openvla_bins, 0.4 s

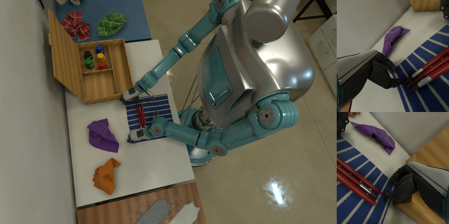R -214 -56 1353, -12 37 92, -96 18 -19, 30, tips 15 24 124, 21 69 125, 4 69 125. L -166 143 1283, -12 36 92, 96 -18 20, 30, tips 15 -24 125, 21 -69 125, 4 -69 126. Base. Camera 1275, 12 -36 -92

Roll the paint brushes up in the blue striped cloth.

128 128 129 128 128 128 79 128 128 128 128 128 128 128 128 128 128 129 130 128 128 128 81 128 128 128 128 128 128 128 128 128 128 128 128
